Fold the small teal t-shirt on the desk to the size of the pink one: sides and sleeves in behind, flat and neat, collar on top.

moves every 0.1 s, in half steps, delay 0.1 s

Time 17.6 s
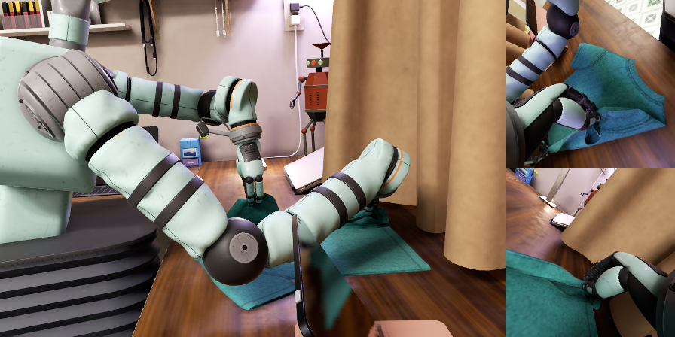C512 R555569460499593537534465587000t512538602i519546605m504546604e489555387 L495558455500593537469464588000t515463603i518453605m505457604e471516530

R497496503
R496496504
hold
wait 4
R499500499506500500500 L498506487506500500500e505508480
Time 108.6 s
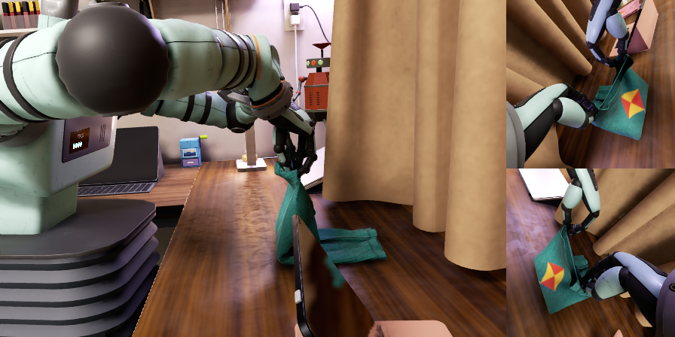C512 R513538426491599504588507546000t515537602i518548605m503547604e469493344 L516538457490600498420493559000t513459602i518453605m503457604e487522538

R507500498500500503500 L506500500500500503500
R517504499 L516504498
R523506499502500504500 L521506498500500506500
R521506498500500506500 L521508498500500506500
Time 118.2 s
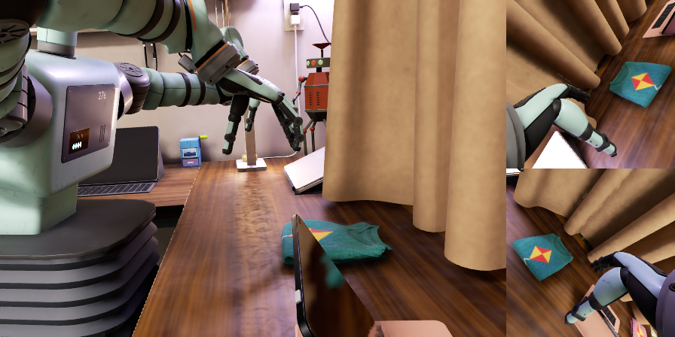C512 R501523404500600500599500513080t512490603i518589604m503589606e451477331 L507525480500600500404500528081t513510603i518411604m503410606e478504558

hold
hold
hold
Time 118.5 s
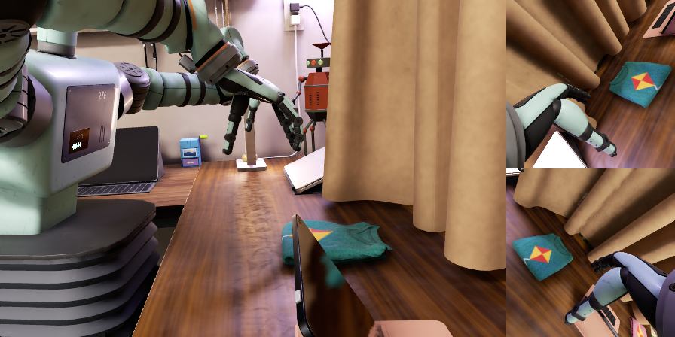C512 R501523404500600500599500513080t512490603i518589604m503589606e451477331 L507525480500600500404500528081t513510603i518411604m503410606e478504558

hold
hold
hold
hold
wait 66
done
